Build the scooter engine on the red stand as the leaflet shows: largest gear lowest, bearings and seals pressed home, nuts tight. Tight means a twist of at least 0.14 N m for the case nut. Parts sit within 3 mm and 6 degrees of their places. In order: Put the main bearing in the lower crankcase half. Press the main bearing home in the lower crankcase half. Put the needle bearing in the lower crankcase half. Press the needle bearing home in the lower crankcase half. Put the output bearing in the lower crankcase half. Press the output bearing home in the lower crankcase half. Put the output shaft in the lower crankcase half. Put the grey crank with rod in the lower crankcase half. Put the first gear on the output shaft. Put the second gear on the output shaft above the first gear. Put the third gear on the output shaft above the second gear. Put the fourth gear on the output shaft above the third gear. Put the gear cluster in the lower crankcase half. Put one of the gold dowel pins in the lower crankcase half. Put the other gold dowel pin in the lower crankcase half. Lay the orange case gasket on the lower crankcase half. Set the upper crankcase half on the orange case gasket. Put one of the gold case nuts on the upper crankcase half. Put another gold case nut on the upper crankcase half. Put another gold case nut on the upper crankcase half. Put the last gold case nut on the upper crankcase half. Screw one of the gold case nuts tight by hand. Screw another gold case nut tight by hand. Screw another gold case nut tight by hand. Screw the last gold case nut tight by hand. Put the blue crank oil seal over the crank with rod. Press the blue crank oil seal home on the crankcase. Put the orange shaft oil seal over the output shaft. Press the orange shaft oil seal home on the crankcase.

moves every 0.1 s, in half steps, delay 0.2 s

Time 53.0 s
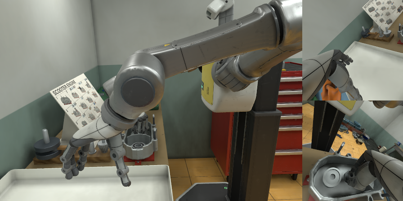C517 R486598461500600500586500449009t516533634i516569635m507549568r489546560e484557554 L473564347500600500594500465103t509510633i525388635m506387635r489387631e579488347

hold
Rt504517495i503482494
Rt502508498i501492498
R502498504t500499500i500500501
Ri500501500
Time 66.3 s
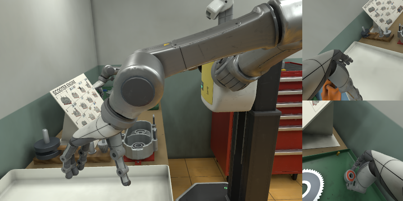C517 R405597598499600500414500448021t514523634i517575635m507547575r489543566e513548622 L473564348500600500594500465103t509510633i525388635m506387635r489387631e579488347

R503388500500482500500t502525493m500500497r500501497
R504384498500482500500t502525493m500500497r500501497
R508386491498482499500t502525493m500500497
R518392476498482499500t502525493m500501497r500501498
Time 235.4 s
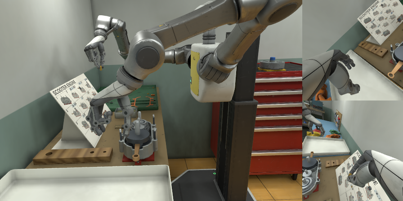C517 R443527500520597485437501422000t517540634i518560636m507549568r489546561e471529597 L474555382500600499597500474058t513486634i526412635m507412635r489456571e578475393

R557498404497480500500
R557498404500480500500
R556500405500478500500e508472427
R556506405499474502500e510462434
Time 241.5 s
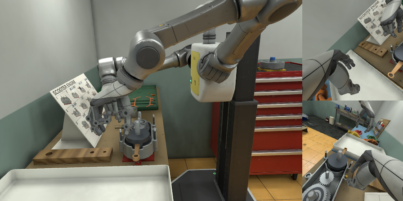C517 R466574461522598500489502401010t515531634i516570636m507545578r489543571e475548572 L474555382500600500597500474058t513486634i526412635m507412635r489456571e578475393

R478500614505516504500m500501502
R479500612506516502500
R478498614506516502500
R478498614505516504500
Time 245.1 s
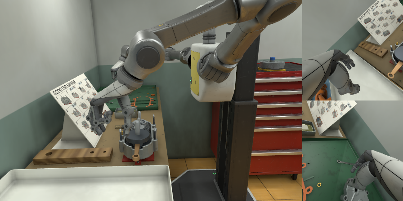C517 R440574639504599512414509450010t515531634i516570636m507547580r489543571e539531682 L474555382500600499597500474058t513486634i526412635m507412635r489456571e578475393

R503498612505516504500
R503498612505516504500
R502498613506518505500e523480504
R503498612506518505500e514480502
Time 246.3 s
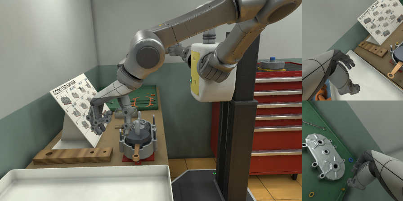C517 R441575707500598521401503488010t515531634i516570636m507547580r489543571e552524685 L474555382500600499597500474058t513486634i526412635m507412635r489456571e578475393

R500564540503510503500
R501560517503506503500
R502550504503504503500
R501536498503504503500
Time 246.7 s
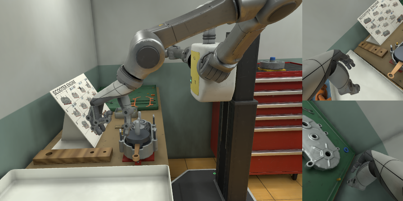C517 R441587721500597524400501499010t515531634i516570636m507547580r489543571e550532684 L474555382500600499597500474058t513486634i526412635m507412635r489456571e578475393

R501524498502504501500
R501512498
hold
hold
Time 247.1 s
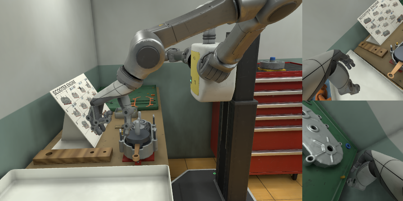C517 R441595722500597525400500501010t515531634i516570636m507547580r489543571e550536684 L474555382500600499597500474058t513486634i526412635m507412635r489456571e578475393

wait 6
R503498497
hold
hold
hold
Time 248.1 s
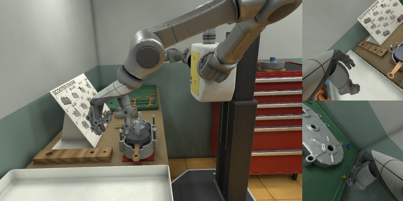C517 R441595721500597526400500501010t515531634i516570636m507547580r489543571e550536684 L474555382500600499597500474058t513486634i526412635m507412635r489456571e578475393

R501510498
R501524498
R502534501501498498500
R502532501
R503526500500500500500
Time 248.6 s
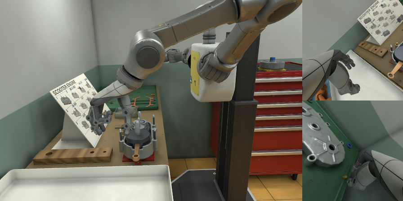C517 R441598721500597526400500501010t515531634i516570636m507547580r489543571e549538684 L474555382500600499597500474058t513486634i526412635m507412635r489456571e578475393

R504516498
R504508498
R501502498
hold
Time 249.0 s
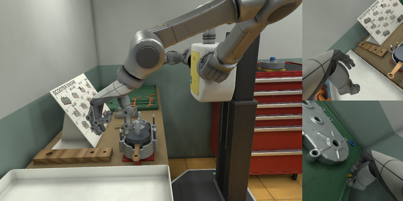C517 R441603721500597526400500501010t515531634i516570636m507547580r489543571e549541684 L474555382500600499597500474058t513486634i526412635m507412635r489456571e578475393

Rt500501500i500497500
Rt501504500i501494500
Ri501494500
Rt501504500i501494500
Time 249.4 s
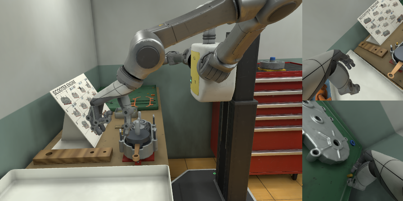C517 R441604721500597526400500501009t515532634i516568636m507547580r489543571e549541684 L474555382500600499597500474058t513486634i526412635m507412635r489456571e578475393

Rt500504500i500494500
Ri500494500
Rt501504500i501493499
Rt500503499i501495498
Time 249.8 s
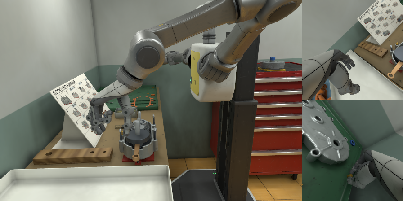C517 R441604721500597526400500501001t516537634i517562636m507547580r489543571e549541684 L474555382500600499597500474058t513486634i526412635m507412635r489456571e578475393

Rt501508497i502492496m500500497r500501498
Rt501512496i502489496r500500497
Rt501512496m500500496r500500497
Rt501511497i501489496m500500497r500500497
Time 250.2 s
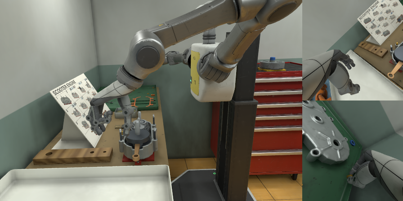C517 R441604721500597526400500501000t516537634i518559635m507547578r489544570e549541684 L474555382500600499597500474058t513486634i526412635m507412635r489456571e578475393

R502498501t501511497m500500497r500500497
Rt501511497m500500497r500500497
hold
R503496500t501511497m500500497r500501497
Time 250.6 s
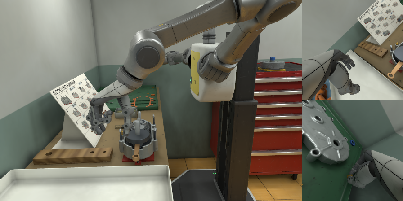C517 R441604722500597526400500501000t516538634i518559636m507547575r489544566e549541684 L474555382500600499597500474058t513486634i526412635m507412635r489456571e578475393

hold
Rt501511496m500500497r500501497
Rt501511496m500501497r500501498
Rt501511497
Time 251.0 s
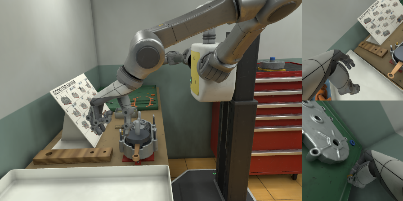C517 R441604722500597526400500501000t516538634i518559636m507547571r489545562e549541684 L474555382500600499597500474058t513486634i526412635m507412635r489456571e578475393

Rt501511497m500501498r500502499
R501494498
R501476498
R503454497
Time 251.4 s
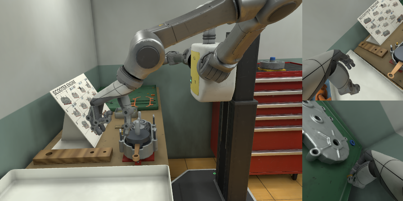C517 R441604722500597526400500501000t516538634i517559636m507548568r489546560e549541684 L474555382500600499597500474058t513486634i526412635m507412635r489456571e578475393

R503434484500496500500
R505420467500492500500t501511496e513446506
R506412447500488500500t501511496
R508408433500486500500t501511497
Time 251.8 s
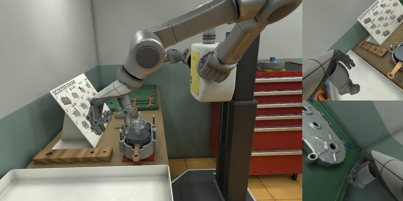C517 R441594720500597526400500499000t516538634i517559636m507548568r489547560e551533685 L474555382500600499597500474058t513486634i526412635m507412635r489456571e578475393

R506410423498486499500t501511497
R504414419498486499500t501511497
R499424409497486500500t501511496
R496438401499486502500t501511496
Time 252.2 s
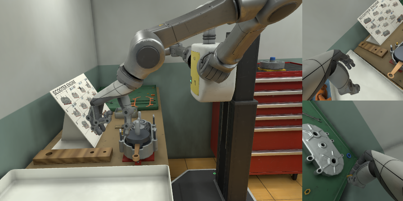C517 R442576706497596526401500489000t516538634i518559636m507548568r489547560e556520685 L474555382500600499597500474058t513486634i526412635m507412635r489456571e578475393

R490454393498482499500t501511497
R485468389498478499500t501511497
R479484387497478500500t501511497
R478492388499478502500t501511496
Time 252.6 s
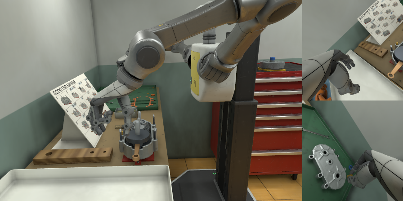C517 R441565688495596526402500480000t517538634i518559636m507548568r489547560e555517685 L474555382500600499597500474058t513486634i526412635m507412635r489456571e578475393

R477498387500480500500t501511496
R478498385498482499500t501511497
R478498385498482499500t501511497
R479498387500482500500t501511497
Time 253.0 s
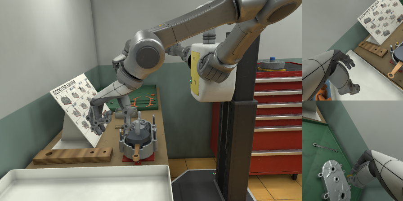C517 R435563661491596525407500464000t517538634i518559636m507548568r489547560e545526683 L474555382500600499597500474058t513486634i526412635m507412635r489456571e578475393

R481498388499482502500t501511496
R485498386499480502500t501511496
R489498385497480500500t501511497
R493500386498480499500t501511497
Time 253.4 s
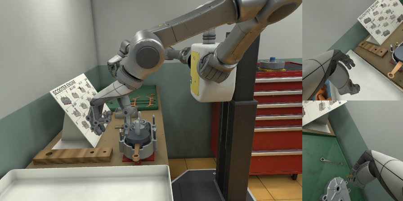C517 R430563637488596523412500452000t517538634i518559636m507548568r489547560e532533679 L474555382500600499597500474058t513486634i526412635m507412635r489456571e578475393

R499500385500480500500t501511497e440522466
R503498386499482502500t501511496e439518463
R509498386499482502500t501511496
R512500386500482500500t501511497
